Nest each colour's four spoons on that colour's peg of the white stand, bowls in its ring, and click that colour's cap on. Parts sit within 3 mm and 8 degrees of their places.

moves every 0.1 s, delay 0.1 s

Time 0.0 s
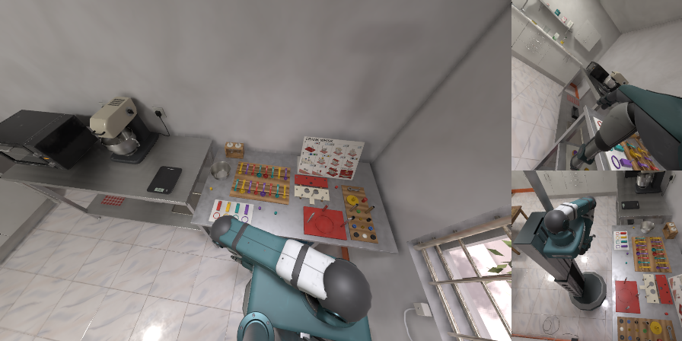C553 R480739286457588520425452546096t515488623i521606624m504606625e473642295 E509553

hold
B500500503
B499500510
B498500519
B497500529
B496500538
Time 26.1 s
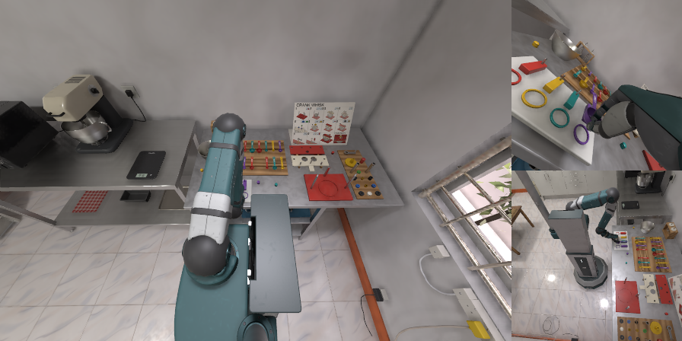C553 R476713370508595530507470595000t516542624i518553625m506544570e478587355 E410553

hold
hold
R505505500501502500500
R511509499501504501500
R511508499501504501500
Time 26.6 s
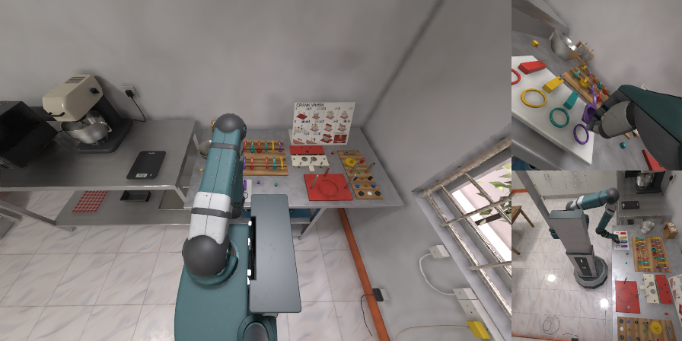C553 R478714370508595530509469595000t516542624i518553625m506544570e479590356 E410553

R508506500
R504506500500501500500
R501506499
R500509499
R500512500
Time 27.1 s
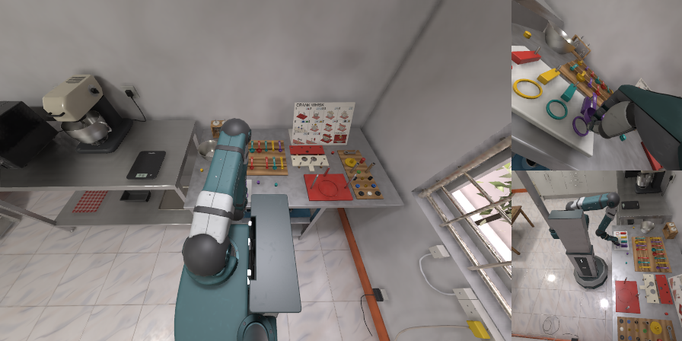C553 R480718370509595530513469594000t516542624i518553625m506544570e481595357 E410553

R501512501
R500511500
R500506500
hold
hold
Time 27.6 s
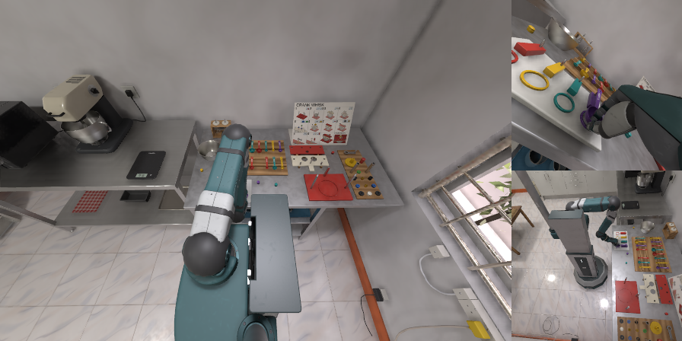C553 R480723370509595530513469594000t516542624i518553625m506544570e481600358 E410553

R500500499
hold
R500500499
hold
R500500501
R500500502
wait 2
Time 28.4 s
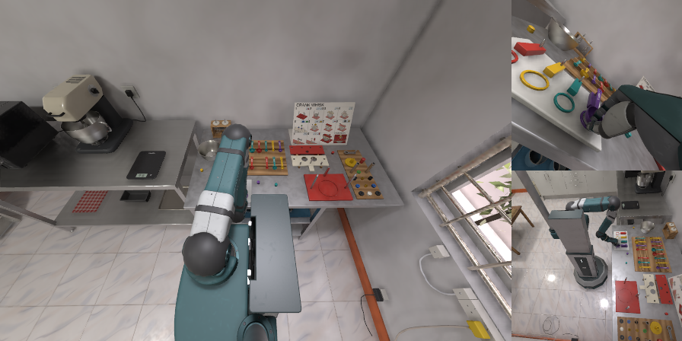C553 R480723370509595530513469594000t516542624i518553625m506544570e481599358 E410553

hold
R500500499
hold
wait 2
R501496500
R501491500
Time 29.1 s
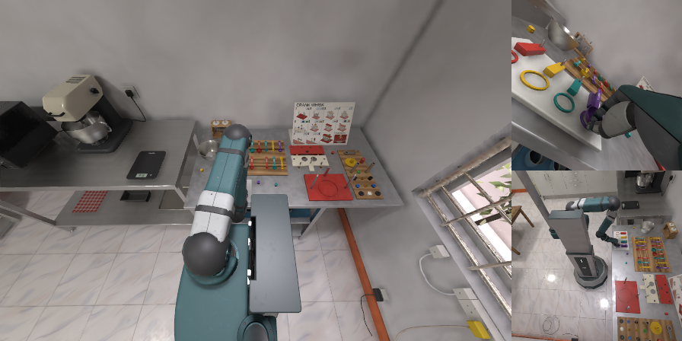C553 R480723370509595530513469594000t516542624i518553625m506544570e482599358 E410553

R500481500
R500474500
R500481499
hold
hold
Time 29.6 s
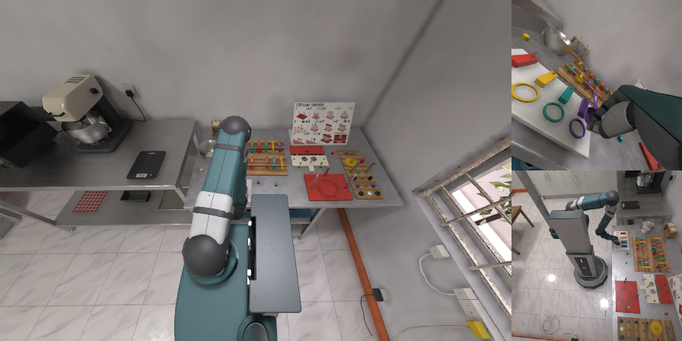C553 R480714370509595530513469594000t516542624i518553625m506544570e481589356 E410553

R500500501
R500500500
R500504501499499499500
R501509501498499499500
R501509501
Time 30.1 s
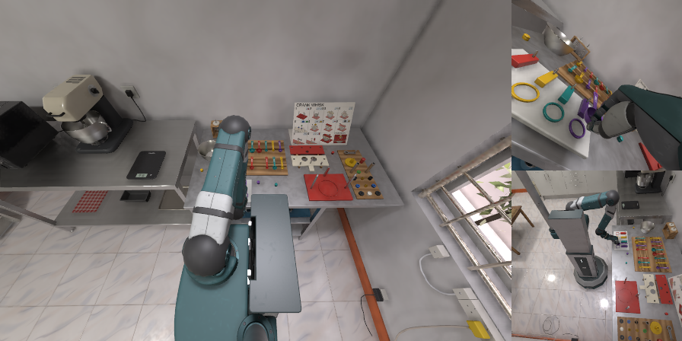C553 R481715370509595529512470595000t516542624i518553625m506544570e481590356 E410553

R500507500499500500500
R500509500
R500512500
R500513500
R500511500
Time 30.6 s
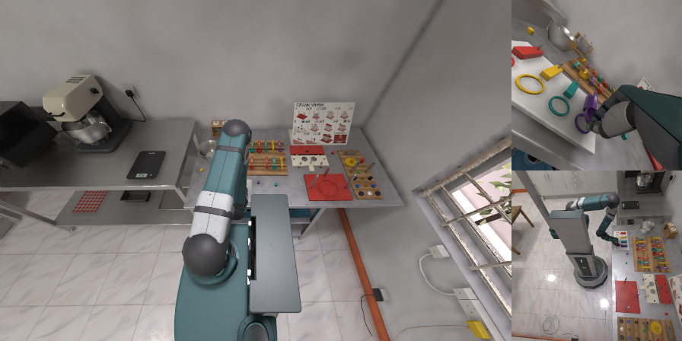C553 R481721370510596528512471595000t516542624i518553625m506544570e481596357 E410553

hold
hold
R500500499
hold
Rt502509497i501491497
Rt500503499i500497499
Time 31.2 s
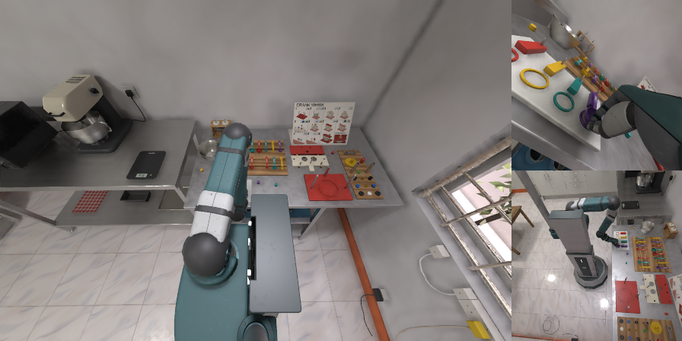C553 R481723370510595528512471595000t516542624i518553625m506544570e482598358 E410553

Rt500498500i500502500
Rt500496500i500504500
Rt500495500i500505500
Rt500493500i499506500m500500502
Ri498503500m500500503
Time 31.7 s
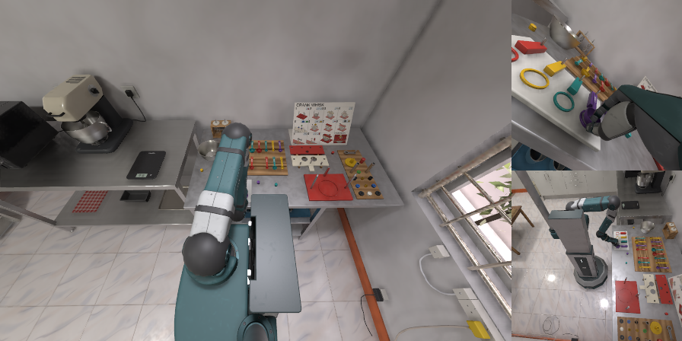C553 R481723370510596528512471595000t516538624i518557625m506544570e482598358 E410553

Rm500500504
Ri499500500
hold
hold
R500493500
